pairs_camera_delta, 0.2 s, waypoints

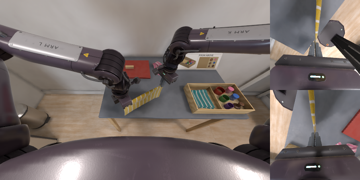R 172 -34 570, -3 57 82, -51 -72 48, 2. L -57 77 496, 3 54 84, 50 72 -48, 2. Base. Head 0 56. Camera 626, 0 -56 -83

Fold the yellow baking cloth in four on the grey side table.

R: position x=+5 y=+0 z=+0 rotation rx=+0.2 ry=-0.7 rz=-0.9 grip=+1 | L: position x=+8 y=+6 z=-3 rotation rx=+0.0 ry=-0.9 rz=-1.1 grip=+1 | base forward=+0 left=+0 turn_left=+0.0
